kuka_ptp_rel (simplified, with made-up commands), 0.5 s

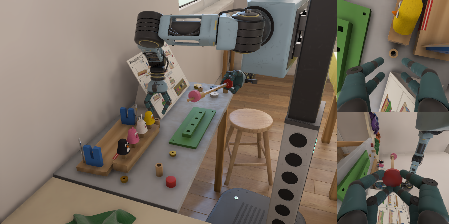R joints 50 72 -122 111 22 60 7, 233 -115 147, 12 98 13, 0 -14 99, 28, tips 19 -23 130, 19 21 129, -19 5 130, -19 -4 131. L joints 93 20 -125 88 -85 68 90, 450 129 69, -9 19 -98, 91 42 0, 36, tips 18 26 131, 19 -26 131, -19 -26 131, -19 26 131. Torso joints 725. Base. Camera -160 1012 631, 47 -75 -47, -85 -52 -3

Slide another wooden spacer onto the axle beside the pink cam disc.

R: GRIP(12.8)
L: PTP_REL {A1 -0.94, A2 0.11, A3 -0.53, A4 -0.45, A5 -0.71, A6 -0.88, A7 -0.11}
L: GRIP(36.3)
